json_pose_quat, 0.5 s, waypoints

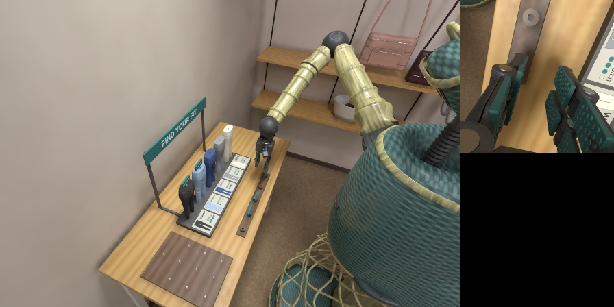R 506 -307 119, 0 0 -100, 100 -8 0, 32. Camera 413 579 963, 21 -71 -67, -95 -32 4
{"arm": {"position": [0.506, -0.307, 0.119], "rotation": [0.000, -0.733, -0.680, -0.003], "gripper": 0.032}}

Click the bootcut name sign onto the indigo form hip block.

{"arm": {"position": [0.478, -0.336, 0.071], "rotation": [-0.001, -0.734, -0.680, -0.001]}}
